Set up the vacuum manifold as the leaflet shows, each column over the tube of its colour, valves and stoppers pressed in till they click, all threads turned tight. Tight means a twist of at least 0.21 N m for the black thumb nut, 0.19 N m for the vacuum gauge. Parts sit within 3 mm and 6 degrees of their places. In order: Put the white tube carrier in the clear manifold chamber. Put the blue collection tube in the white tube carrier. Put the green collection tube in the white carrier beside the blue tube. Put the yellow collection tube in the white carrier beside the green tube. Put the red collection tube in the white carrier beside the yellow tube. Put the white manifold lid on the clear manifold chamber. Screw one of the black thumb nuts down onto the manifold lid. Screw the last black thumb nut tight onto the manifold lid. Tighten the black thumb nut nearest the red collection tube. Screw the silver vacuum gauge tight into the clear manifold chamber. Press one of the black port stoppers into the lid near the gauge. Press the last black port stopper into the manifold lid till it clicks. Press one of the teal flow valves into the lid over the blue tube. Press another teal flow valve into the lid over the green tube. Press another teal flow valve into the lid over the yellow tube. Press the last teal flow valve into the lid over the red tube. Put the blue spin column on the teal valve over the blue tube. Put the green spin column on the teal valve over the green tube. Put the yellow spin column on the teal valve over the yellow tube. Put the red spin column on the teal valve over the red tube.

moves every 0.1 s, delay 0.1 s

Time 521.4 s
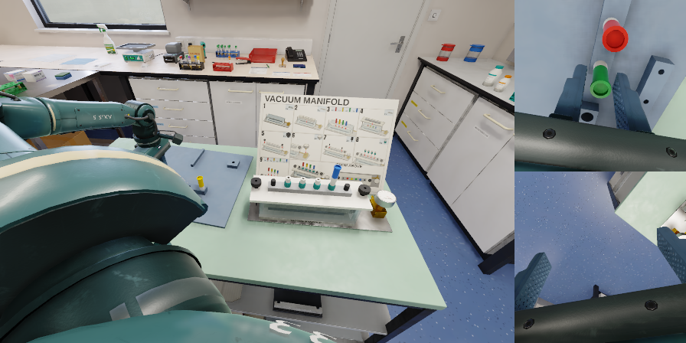C539 R589522268499600500432500573110e590480194 L422617380499600499479499402020e399534315 E547540

hold
hold
L500494500e497503495
L500483500
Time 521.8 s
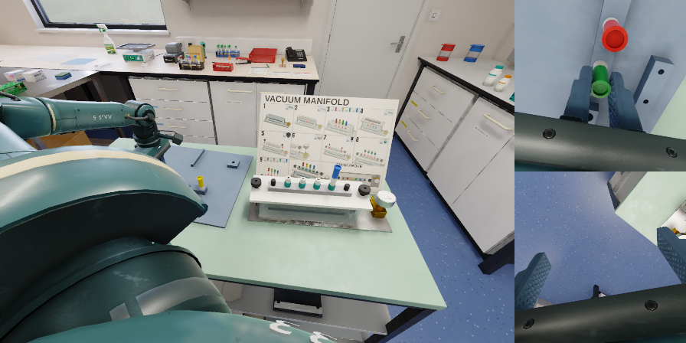C539 R589522268499600500432500573110e590480194 L422617380499600499479499402018e399534314 E547540

L506470499
L515457497500499500500
L530457494
L545469490500498500500
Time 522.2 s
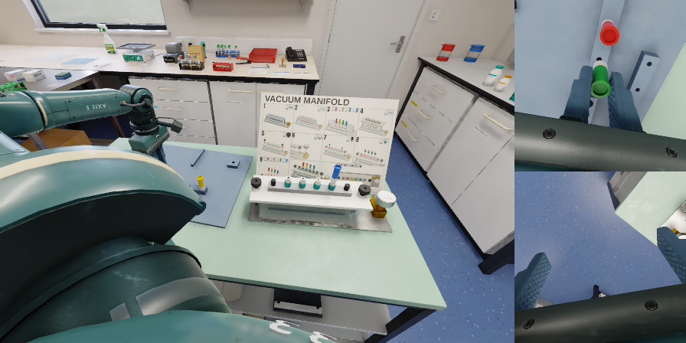C539 R589522268499600500432500573110e590480194 L427601379499600500480500402018e398533312 E547540

L556481488
L561487487499498500500e512509521
L563489487
L563490487500498499500
